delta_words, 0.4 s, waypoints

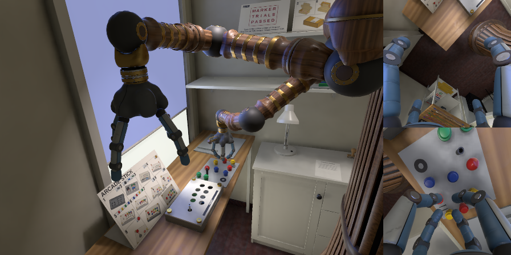R 154 758 1266, 0 100 -1, 17 1 99, 36, tips 0 -28 178, 28 0 179, 0 28 179, -28 0 179. L -133 273 505, 0 100 0, 47 0 88, 195, tips 0 110 179, 110 0 179, 0 -110 179, -110 0 179. Base. Camera 1722, -3 39 92, 100 7 0

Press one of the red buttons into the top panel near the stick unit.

R right 19 down 10 away 83 tipaway 0 close 1t500500500i500500500m500500500r500500500 L right 1 away 1 tipaway 0 B500500500
